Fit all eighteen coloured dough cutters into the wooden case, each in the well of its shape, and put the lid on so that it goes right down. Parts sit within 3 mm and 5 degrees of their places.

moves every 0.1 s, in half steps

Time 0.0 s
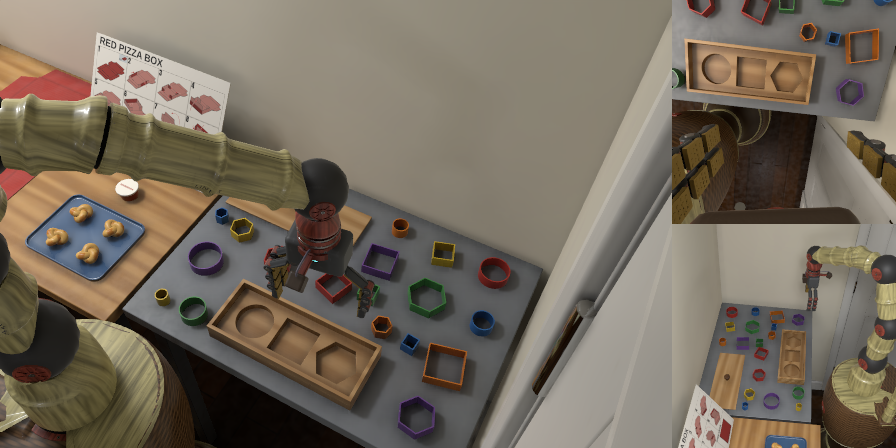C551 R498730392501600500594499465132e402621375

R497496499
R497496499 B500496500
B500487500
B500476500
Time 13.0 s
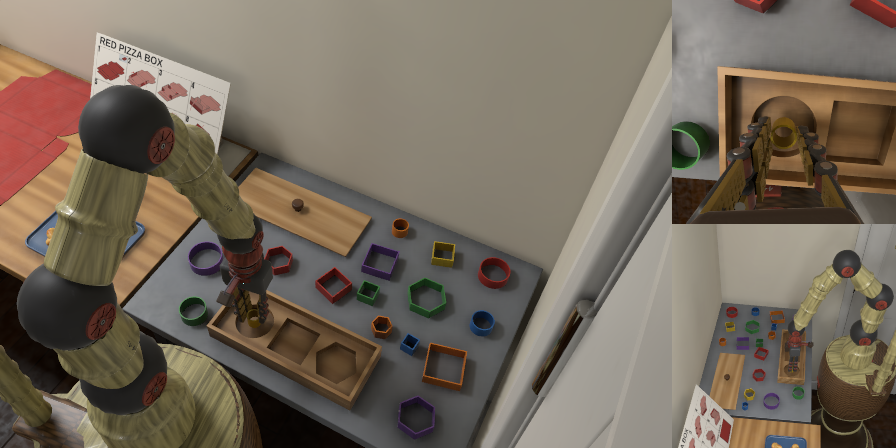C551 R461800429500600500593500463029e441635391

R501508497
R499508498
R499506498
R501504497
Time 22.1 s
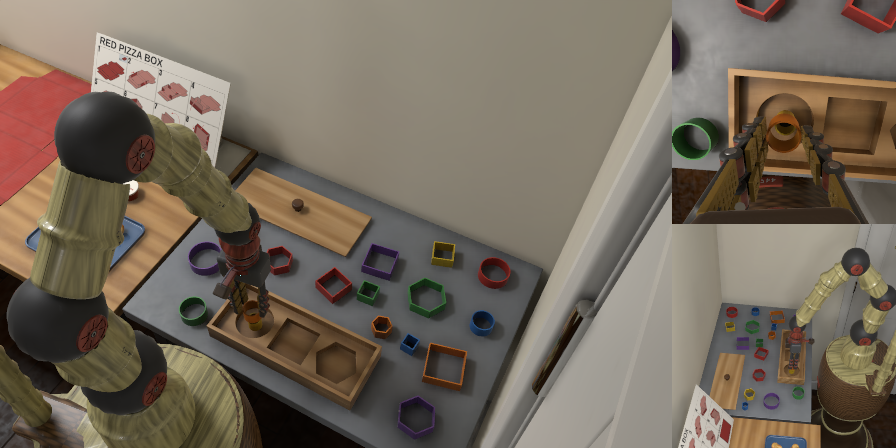C551 R460793429500600501592500462039e436632384

R501498497
R503498496
hold
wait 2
R501500497
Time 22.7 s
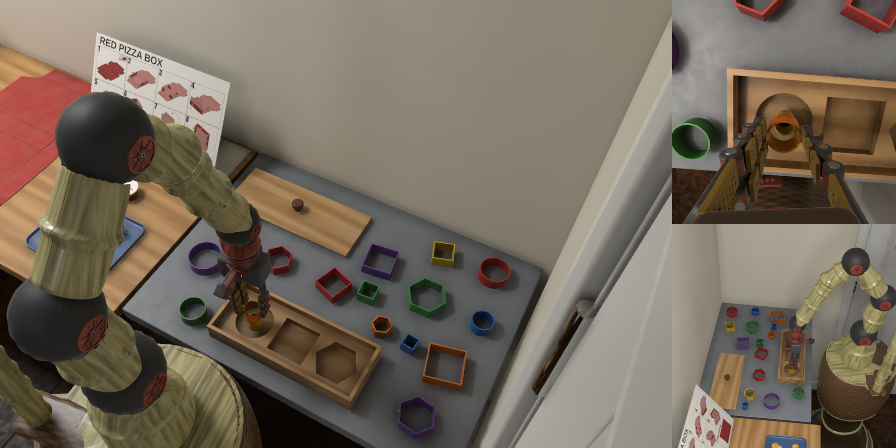C551 R461793429500600501592500462039e436632384

R501504497
R499506498
R500508500
R501508497
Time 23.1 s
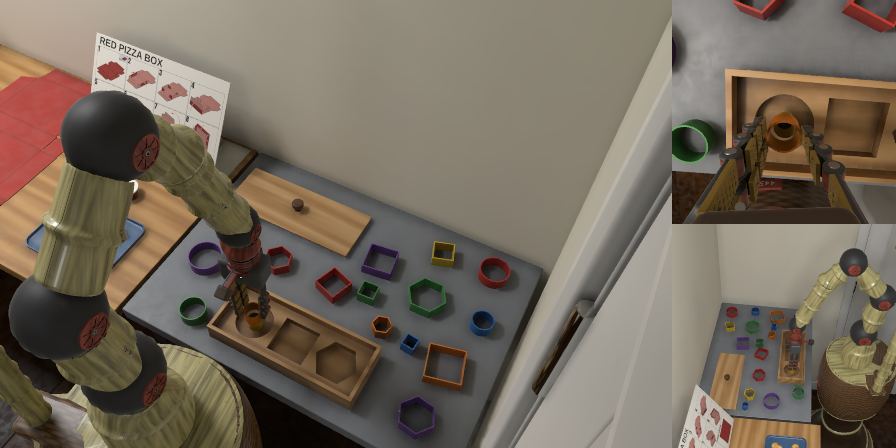C551 R461795429500600501592500462039e437633386

R501508497
R501508497
R499508498
R499510498
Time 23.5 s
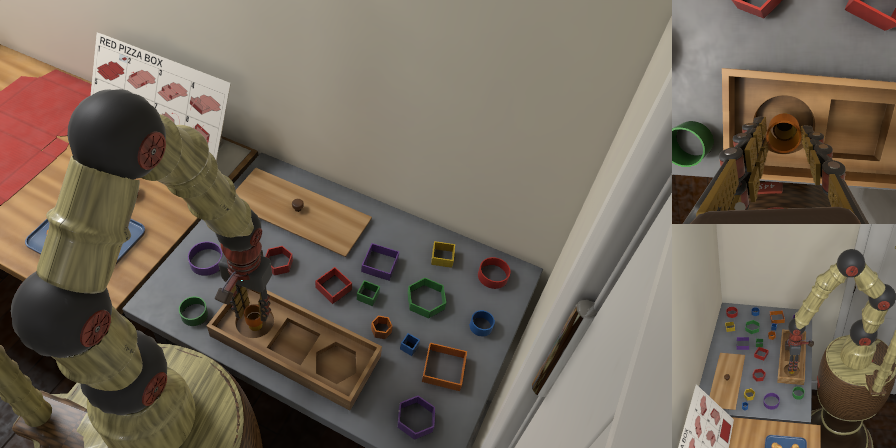C551 R461797429500600501592500462039e438634388

R501510497
R501508497
R501508497
R499508498
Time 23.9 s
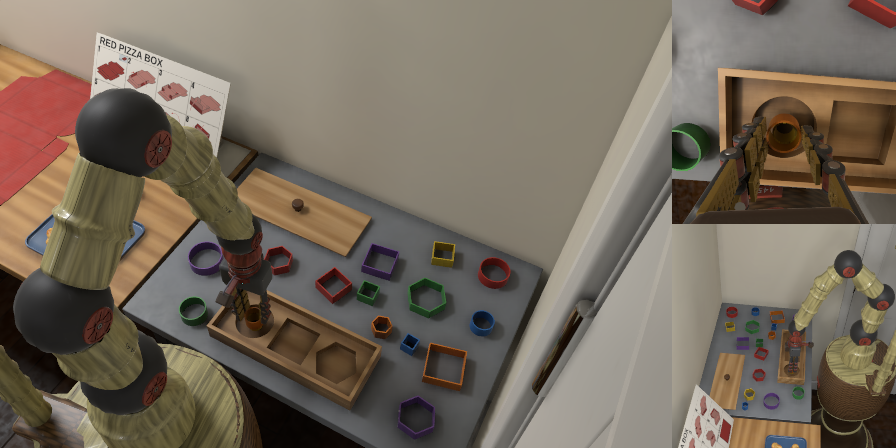C551 R461800429500600501592500462039e440635390

R499508498
R502508499
R502508499
R501506497
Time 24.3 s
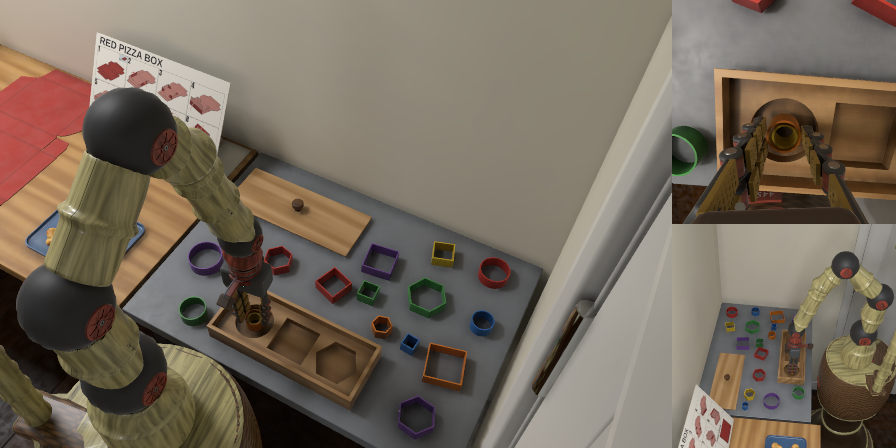C551 R461802429500600501592500462039e441637392

R499502498
hold
R501498497
hold
hold
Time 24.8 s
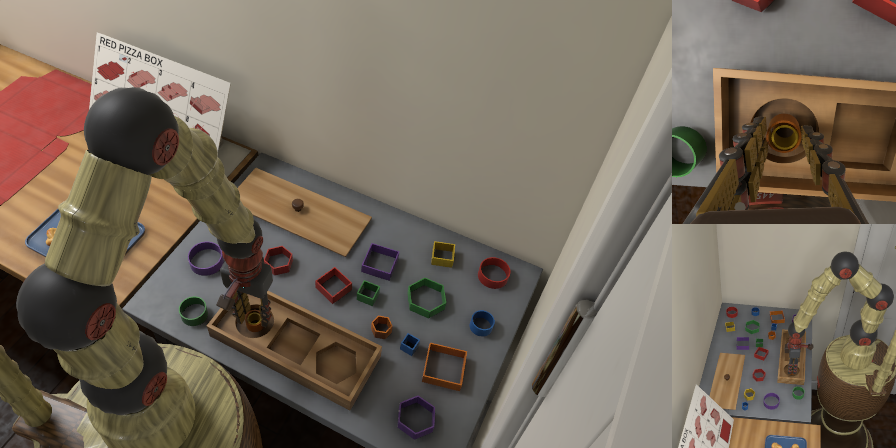C551 R461803429500600501592500462039e441637392

R499498498500500500510
R499498498500500500508
hold
R501496497
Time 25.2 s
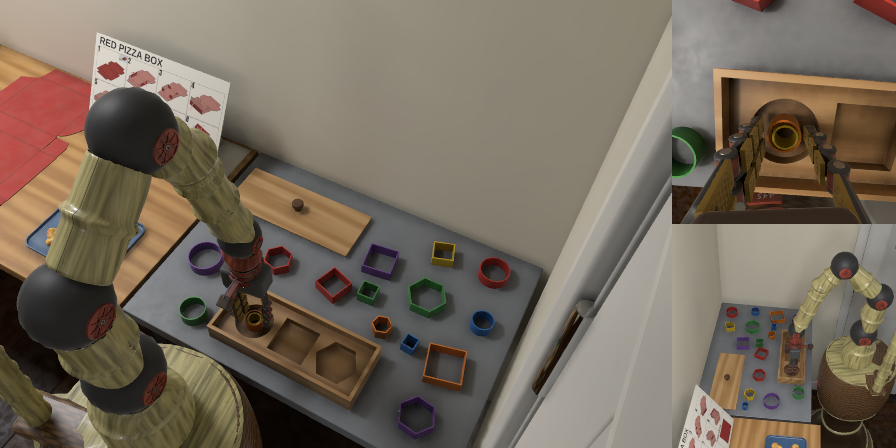C551 R460803429500600501592500462048e441637392

hold
hold
R501486497
R502464499
